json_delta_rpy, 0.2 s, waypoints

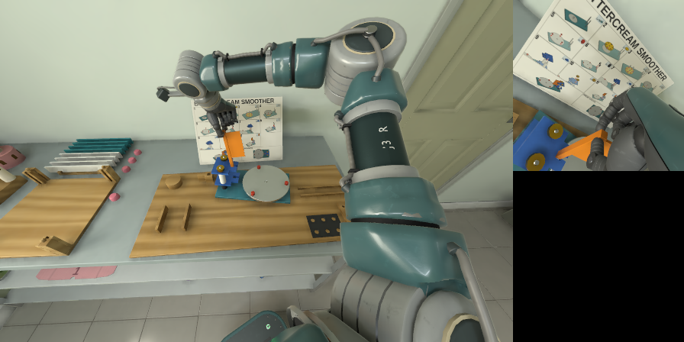R 600 -181 232, -21 -10 -97, 82 -56 -13, 1, tips 17 34 106, 19 56 108, 6 45 63, -10 43 56, -22 42 51. Base. Head -29 46. Camera 125 -42 563, 61 -33 -72, -48 -88 0

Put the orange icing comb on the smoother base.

{"arm": {"position": {"x": -4.9, "y": -0.4, "z": -1.0}, "rotation": {"roll": 0.1, "pitch": -2.5, "yaw": -0.8}, "grip": 0.00, "thumb": {"thumb_x": 0.7, "thumb_y": 7.9, "thumb_z": -3.9}, "index": {"index_x": 1.8, "index_y": -9.0, "index_z": -6.0}, "middle": {"middle_x": 0.0, "middle_y": 0.1, "middle_z": 0.0}, "ring": {"ring_x": -0.1, "ring_y": 0.3, "ring_z": -0.2}, "little": {"little_x": 0.7, "little_y": -0.9, "little_z": 0.7}}, "base": {"forward": -0.1, "left": 0.0, "turn_left": 0.0}, "head": {"pan": 0.1, "tilt": 0.0}}
